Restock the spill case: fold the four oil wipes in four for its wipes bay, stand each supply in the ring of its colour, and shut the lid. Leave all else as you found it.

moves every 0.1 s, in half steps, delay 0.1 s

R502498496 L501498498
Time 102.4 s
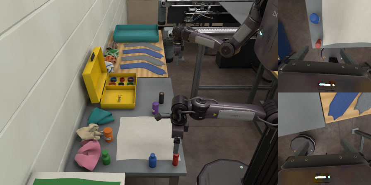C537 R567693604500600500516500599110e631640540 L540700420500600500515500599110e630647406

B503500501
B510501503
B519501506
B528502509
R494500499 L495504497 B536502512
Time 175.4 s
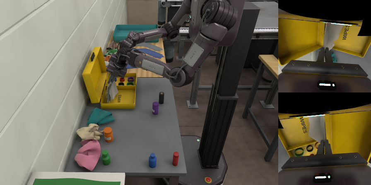C537 R456688555453588502412453504004e554636604 L455688529453588502588547496004e550640468

hold
hold
hold
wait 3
R493500501 L490500502
R480502503 L479502505
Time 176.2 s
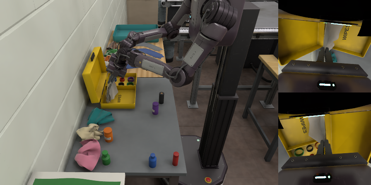C537 R456688555453588502412453504004e554636604 L455688529453588502588547496004e550640468

R470504507 L471504508
R467508508499500502500 L467508508499500502500
R471510508 L470510507
R478514507 L479514505
R487514504501500503500 L487516503501500503500
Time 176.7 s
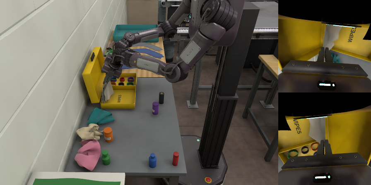C537 R448691556453588502412453504004e549634602 L447691531453588501588547496004e544637473

R493516501 L493516501
R500522500500498500500 L500522500500500500500
R505528498499498497500 L505528498501500498500
R512522499500500496500 L513522497500500496500
R519510498501500494500 L519512498499500493500
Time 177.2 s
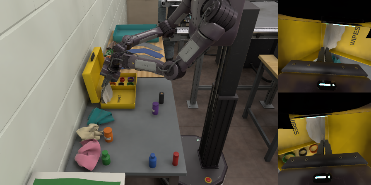C537 R446697557453588501412453503004e547633602 L445697532453588502588547497004e542636476

R530504498499500493500 L529504497499500493500
R538502497499500493500 L538500497499500493500
R539502498500500491500 L540500496500500491500
R538502497500500491500 L538502497500500491500
R535504498500502491500 L533504497500500491500
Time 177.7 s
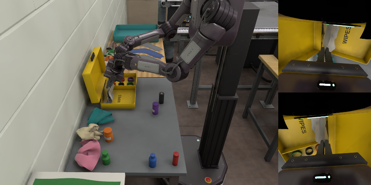C537 R454699557459591501409459503004e551635601 L453699531459591501591541496004e546638475

R532504499500500491500 L533506497500500491500
R533506497500500491500 L533508497499500493500
R532508499501500494500 L533508497499500493500
R528510498500500496500 L528508498499500493500
R523510498500500496500 L523510498
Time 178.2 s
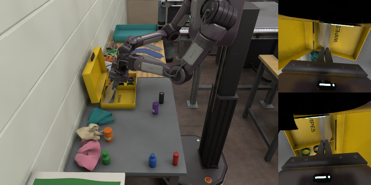C537 R462701556466594501406466504004e555638600 L460701531466594501594534496004e551640474

R519510498500500496500 L519510498499500497500
R512508499 L513508497501500498500
L507504499501500498500
R503500499
R503498499
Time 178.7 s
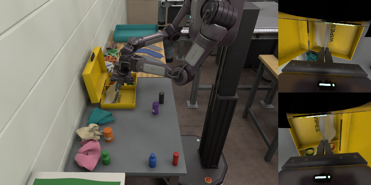C537 R466704556469595501405469504004e557639600 L465704531469595501595531497004e553641474

hold
hold
R505500498 L505500498
R512504499 L511504497
R517510497501500498500 L517510497500502500500
R521516498 L521514498
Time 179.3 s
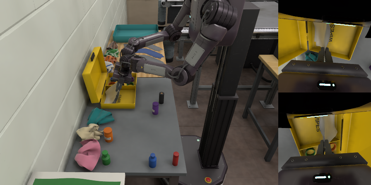C537 R467705556469595501405469504004e558639601 L466705531469595501595531496004e553642473

R526518498 L522518496
R526518498 L522518496
R521518498 L523520498
R521520499 L523520498
R521522499500502500500 L521520498
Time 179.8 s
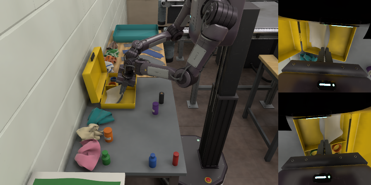C537 R473710556470595501405470503004e561639603 L472710530469595501595531496004e557643471

R521522498 L521520498
R521520499 L520522497
R521520499 L520522497
R521522498 L519522498502500501500
R520524497 L519522498e513504505
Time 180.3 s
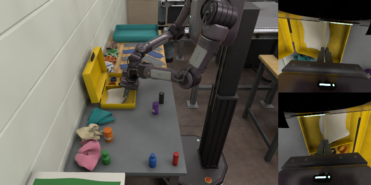C537 R479716556470595501405470504004e564639605 L477717530469595501595531496004e559644469

R516522499 L519520498
R516518499 L516518499
R513514500 L513516497
R510510498 L510510498
R505504498 L507504499
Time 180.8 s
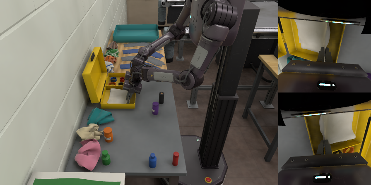C537 R483722556470595502405470504004e565639607 L481722530469595502595531496004e562645469

hold
hold
R501498498500500500507 L501500498500500500510
L501500498500500500507
R501498498499498502523 L503496499500500500523
R503492499 L504490497
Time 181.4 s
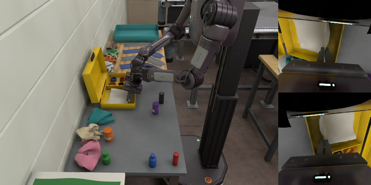C537 R483723556470595501405470504004e565639607 L482723530469595502595531496004e562645469

R506484501500500500519 L507484495
R513474502 L512476495
R517468502 L515468497500500500517
R515464501 L513464496
R508462502 L510464494
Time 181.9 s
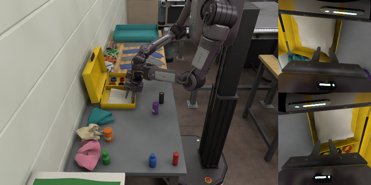C537 R485718556469595501405469504028e568639609 L483718529469595502595531496028e564645467

R505464503 L505464494
R502466505 L501464494
R502466505 L499464493
R501464507 L501466489
R500464509 L502466487
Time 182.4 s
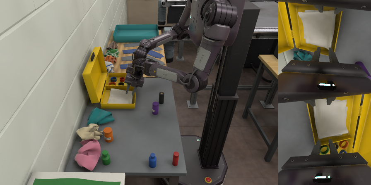C537 R486708558469595501405469504028e571640609 L484708528469595502595531496028e566646464

R502466510 L500466487
R501466512 L498464486
R499464511 L498464486
R498464513 L497466485
R497466514 L497466485
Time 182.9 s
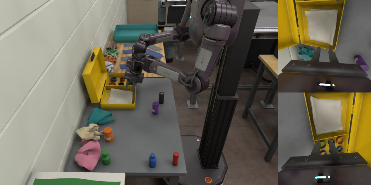C537 R485698561469595501405469504028e574642606 L484698524469595502595531496028e567646461

R496470516 L497468483
R498474513 L497472485
R499480511 L497480487
R499484506 L499486493
R501490503 L500492496
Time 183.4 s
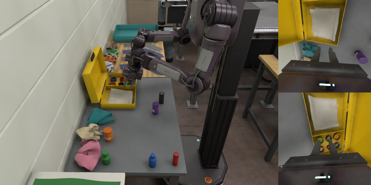C537 R484691565469595501405469504028e576644599 L482691521469595502595531496028e568646461

hold
hold
R505496503497506505500 L497498487
R510494507495512511504 L490498475498500499504
R514492512492518516500 L485498463499500497500
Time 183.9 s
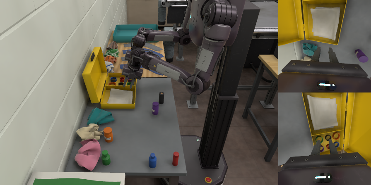C537 R484689565468595501405468506028e577644599 L482690519469595501595531496028e568646461

R516490513487522520507 L479498458500500496507
R518490514487524520500 L475498456
R518490514487524520509 L474498458499500497509
R516490513486524522500 L474500460499500497500
R515490510486524522503 L472498463499498497500
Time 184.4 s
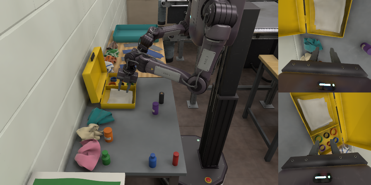C537 R488687569452588500416454529037e586635621 L475690508472596501596528495037e569646463

R515492510487524520500 L471498469500498496500
R515492510487524520500 L472498476500500496504
R515494510482520518500 L471498483
R514496507476514512505 L470498485499500497500
R516496504470508510500 L470498489500500496500
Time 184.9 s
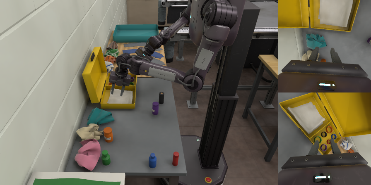C537 R492685572437577500434446552040e589623635 L467690501476597500597524496041e564645467

R515496501467504508503 L469500491
R515498501465502507500 L467500490499500497500
R516496499466502505503 L464498491500500496503
R516496499466502505500 L464498491
R514496498465502507503 L464500491501500498500
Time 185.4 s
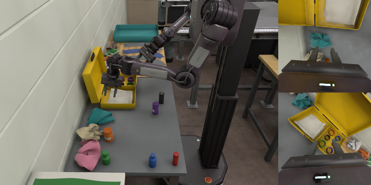C537 R496685573431570480440461570051e597615641 L457690499480598500598520496041e554642471

R514496498467504508500 L462500492499500497500
R513494500468504506503 L461500493500500496500
R513494500466502505500 L460500495
R512494499468502506500 L461500498499500497500
R511494497470502507500 L463500497499500497500
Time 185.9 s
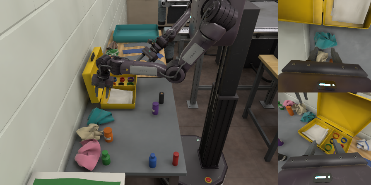C537 R499684574427556461444483581057e601609644 L446690497483599500599517496044e543636473

R510494498474502507503 L468500497501500498500
R508496497480502503500 L477500497501500498500
R506496496487502503500 L486498497
L494498499
R504498497497500501500
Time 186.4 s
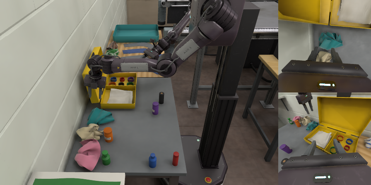C537 R501683573424544452446499584060e604609643 L438691497486599500599514496044e533629475

hold
R503500499
hold
hold
L503498495
hold
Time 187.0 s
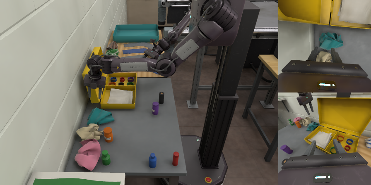C537 R501683573423542451446500584060e605609643 L437691497486599500599514496044e533629475

hold
hold
R503502499 L503504499
R503516499e496518500 L503516499e495512506
R502532496e496536500 L502530496e497530505
R502544496e499548497 L504544497e495538502
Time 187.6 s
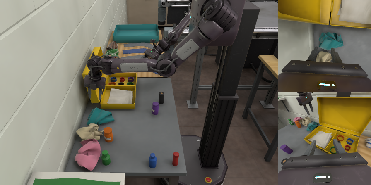C537 R501685573423542451446500584060e604610643 L437693497486599500599514496044e533630475

R501546498e500550496 L501548498e493534501
R501542498e499544497 L502542496e495534502
R501536498e498540499 L504536497e495534502
R503534499e497538501 L504534497e495534502
R504524497e497532505 L504524497e495536502
